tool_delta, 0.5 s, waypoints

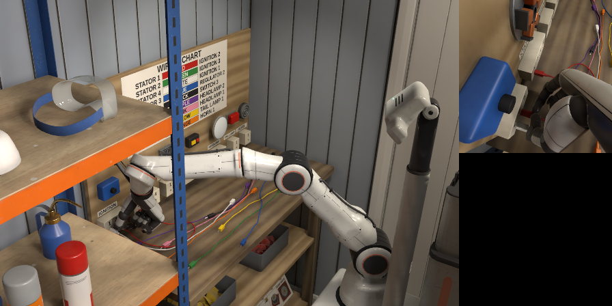R -323 961 1378, -57 82 -9, 53 45 72, 0, tips 25 56 152, 28 81 159, 10 64 89, -14 60 79, -31 60 73. Base. Camera 1011, 0 45 89, 100 -1 0

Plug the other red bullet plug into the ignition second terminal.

R501498501500500499501t498494500i497506499m500500501r500499501l500499501 B500500500
